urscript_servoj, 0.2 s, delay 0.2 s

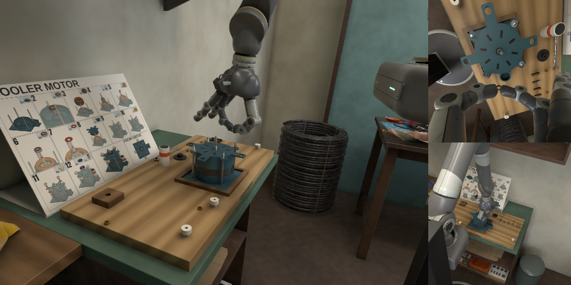R joints 15 31 4 129 -18 18 22, 481 -96 152, 9 -5 -99, 90 -43 10, 4, tips 0 -16 158, 30 114 166, 0 11 161, -30 114 166. Torso joints 884. Camera 305 635 379, 28 -90 -34, -95 -32 6
servoj([0.2691, 0.5362, 0.0671, 2.2507, -0.3147, 0.3064, 0.3796])
rq_move(249)
set_thumb([0.000, -0.016, 0.158])
set_index([0.030, 0.114, 0.166])
set_middle([0.000, 0.011, 0.161])
set_ring([-0.030, 0.114, 0.166])
set_torso([0.884])

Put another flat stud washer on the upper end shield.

servoj([0.2384, 0.5252, 0.0727, 2.3004, -0.3032, 0.2788, 0.4011])
rq_move(255)
set_thumb([0.000, -0.015, 0.157])
set_index([0.030, 0.120, 0.161])
set_middle([0.000, 0.009, 0.159])
set_ring([-0.030, 0.118, 0.162])
